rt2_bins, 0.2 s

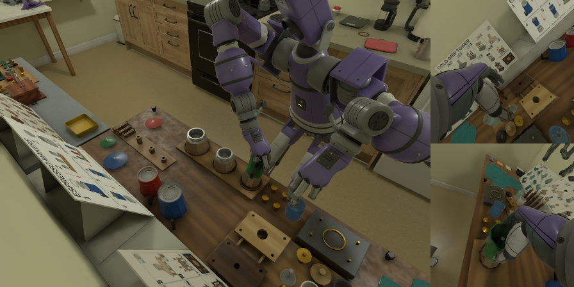R 363 101 134, -7 0 -100, 20 98 -1, 59, tips 11 8 124, 24 82 125, 5 83 125, -11 43 55. L 461 339 303, 0 -1 -100, -100 0 0, 75, tips 15 -2 124, 24 -92 126, 6 -91 125, -10 -41 66. Base. Camera 865 512 832, -42 -58 -70, -81 59 0

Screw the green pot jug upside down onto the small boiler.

0 139 125 135 130 117 66 136 128 128 128 128 128 128 128 128 128 128 128 128 128 128 128 128 128 128 58 128 128 128 128 128 128 128 128 128 128 128 128 128 128 128
